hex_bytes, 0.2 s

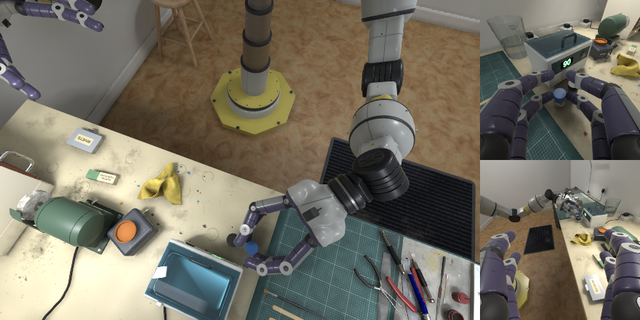R -434 407 452, 83 33 -44, -49 8 -87, 202, tips 29 -117 235, 29 116 235, -29 116 235, -29 -116 235. L 24 616 19, -80 42 -42, -47 0 88, 25, tips 29 26 235, 29 -25 235, -29 -28 235, -29 28 236. Camera 682, -1 92 38, 100 1 0

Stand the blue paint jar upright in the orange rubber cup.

8008018018008008000008008008008008008008008008008008008008DD84E73B800800800DF880080080080080080080080C7F48007EE7F7
